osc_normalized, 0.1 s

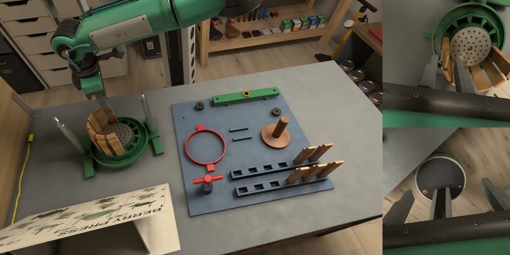R 402 -136 330, 0 0 -100, 0 -100 0, 110. L 584 29 183, -1 -1 -100, 78 62 -1, 26. Base. Camera 922 426 684, -53 -18 -83, -30 95 -2

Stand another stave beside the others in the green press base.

[-0.001, -0.002, 0.000, 0.000, 0.000, 0.000, -1.00, 0.036, 0.108, 0.060, 0.001, -0.001, -0.007, 0.53, 0.000, 0.000, 0.000]
